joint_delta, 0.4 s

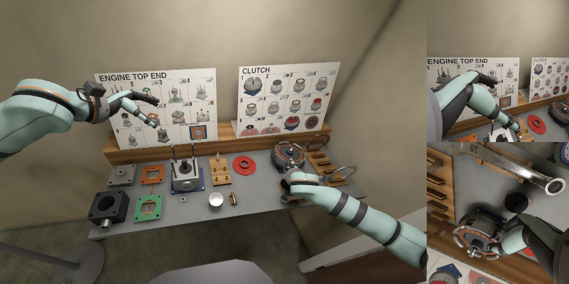R joints 7 56 -29 115 21 -73 -79, 467 -389 908, 92 -40 -4, 1 12 -99, 3, tips 13 27 105, 13 49 105, 6 36 59. L joints 58 65 -36 123 80 -61 108, 479 88 1195, 6 -78 -62, -100 -4 -5, 81, tips 13 10 103, 18 -89 104, 3 -89 105. Torso joints 315. Base. Camera 104 -12 1446, 69 -11 -71, -14 -99 1

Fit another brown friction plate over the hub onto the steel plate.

R471480528555501443552508t500496500i499507500m499501504 B500500500
